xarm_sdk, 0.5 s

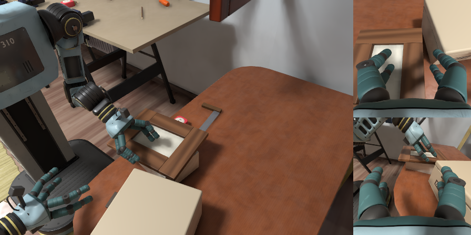R 421 -74 145, -10 97 -20, 99 12 11, 112, tips 19 -66 131, 19 66 131, -19 66 131, -19 -66 131. L 477 147 130, 76 13 -64, 12 -99 -6, 81, tips 19 49 131, 19 -49 131, -19 -48 131, -19 48 131. Camera 896 -156 697, -50 55 -67, 78 63 -6
right.set_servo_cartesian([421.1, -73.9, 144.6, 152.2, -76.9, 124.4])
right.set_gripper_position(850)
right.move_thumb(18.6, -65.8, 131.2)
right.move_index(18.6, 65.7, 131.2)
right.move_middle(-18.6, 65.7, 131.2)
right.move_ring(-18.6, -65.7, 131.2)
left.set_servo_cartesian([476.7, 146.7, 130.3, -174.6, -50.0, 2.5])
left.set_gripper_position(619)
left.move_thumb(18.6, 48.9, 131.1)
left.move_index(18.6, -48.7, 131.1)
left.move_middle(-18.6, -48.3, 131.4)
left.move_ring(-18.6, 48.3, 131.4)

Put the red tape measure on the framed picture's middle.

right.set_servo_cartesian([421.3, -74.0, 144.4, 152.1, -76.9, 124.5])
left.set_servo_cartesian([476.7, 146.1, 150.5, -174.6, -50.0, 2.6])
left.set_gripper_position(623)
left.move_thumb(18.6, 48.9, 131.0)
left.move_index(18.6, -49.1, 131.1)
left.move_middle(-18.6, -48.5, 131.3)
left.move_ring(-18.6, 48.6, 131.4)
